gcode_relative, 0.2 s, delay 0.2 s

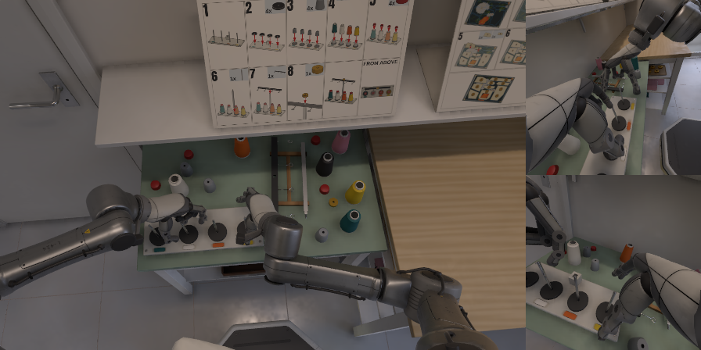R 489 23 850, 0 36 -93, 100 0 -1, 104, tips 9 -10 133, 25 109 136, 7 112 135, -11 44 71. L 454 162 903, -29 -20 -94, -57 82 0, 39, tips 13 -13 128, 16 -89 129, 7 -47 80, -11 -44 71. Base. Camera 151 -5 1884, 41 -3 -91, -8 -100 0

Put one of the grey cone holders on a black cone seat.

T1 G91 G1 X-13.6 Y-31.5 Z-16.4 A0.7 B0.0 C0.0 S75.9
T1 M100 (thumb) 1.4 6.5 0.7
T1 M100 (index) -0.1 -5.1 0.2
T1 M100 (middle) 0.0 -6.4 0.0
T2 G91 G1 X0.0 Y0.0 Z0.0 A0.0 B0.0 C0.0 S39.3
